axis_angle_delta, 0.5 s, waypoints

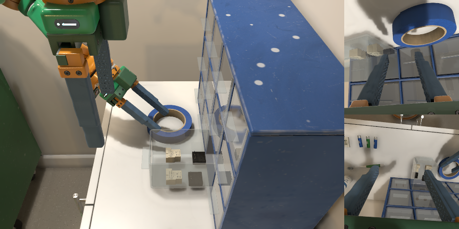R 361 -5 294, 0 0 -100, 0 100 0, 80. L 425 203 67, 74 -25 -62, 33 94 1, 46. Camera 436 -254 526, 3 72 -70, 100 -3 2

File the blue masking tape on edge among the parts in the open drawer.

right position: 0.1 0.0 0.0; rotation: 0.35 -0.93 -0.09 0.1
left position: 0.1 -0.2 -0.9; rotation: 0.77 -0.54 -0.33 0.3
